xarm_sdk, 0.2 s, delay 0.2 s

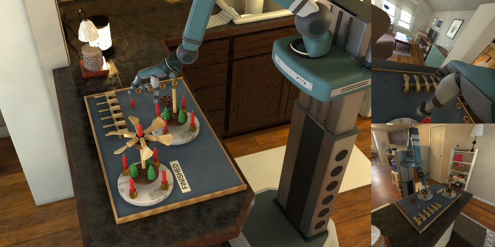R 585 -231 1070, 34 8 -94, 70 -68 19, 62, tips 15 -5 125, 15 99 126, 7 43 74. Base. Camera 955 994 2008, -31 -70 -65, -91 41 -1
arm.set_servo_cartesian([585.4, -231.1, 1069.6, 168.2, -16.8, 49.3])
arm.set_gripper_position(546)
arm.move_thumb(14.7, -5.5, 124.5)
arm.move_index(14.9, 99.1, 125.8)
arm.move_middle(6.6, 43.3, 74.0)
base.move(0.0, 0.0, 0.0)

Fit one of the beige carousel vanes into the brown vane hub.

arm.set_servo_cartesian([629.3, -224.7, 1055.0, 172.0, -5.6, 61.2])
arm.set_gripper_position(545)
arm.move_thumb(14.8, -5.1, 124.5)
arm.move_index(15.0, 99.1, 125.9)
arm.move_middle(6.6, 43.3, 74.1)
